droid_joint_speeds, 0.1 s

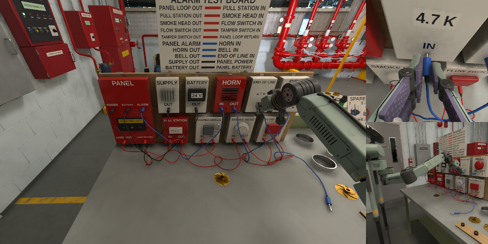R joints 66 96 -70 88 82 -60 7, 915 -179 262, 78 12 -62, 25 -96 14, 13. Torso joints 596. Base. Camera 242 21 567, 82 20 -53, 24 -97 0

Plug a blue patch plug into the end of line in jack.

[-0.09, 0.00, 0.00, -0.10, -0.02, 0.00, -0.02, 1.00, 0.000, 0.000, 0.000, 0.00]
